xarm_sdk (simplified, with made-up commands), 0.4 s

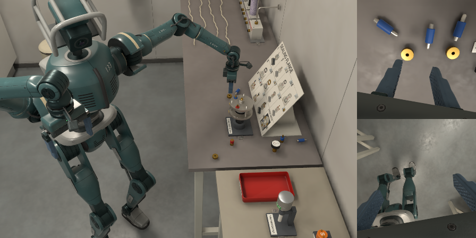R 388 -278 543, 0 0 -100, 0 -100 0, 110. L 250 690 83, 0 -1 -100, 58 -82 1, 44. Base. Camera 1142 -597 1337, -51 51 -69, 73 69 -3
right.set_servo_cartesian([387.8, -278.1, 543.3, -180.0, 0.0, 0.0])
right.set_gripper_position(850)
left.set_servo_cartesian([249.8, 690.3, 83.4, 179.5, 0.2, 35.2])
left.set_gripper_position(343)
base.move(0.0, 0.0, 0.0)

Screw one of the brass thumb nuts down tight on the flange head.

right.set_servo_cartesian([387.9, -278.2, 543.3, -180.0, 0.0, 0.0])
left.set_servo_cartesian([238.3, 702.7, 55.8, 179.6, 0.0, 34.9])
base.move(0.2, -0.1, 0.0)
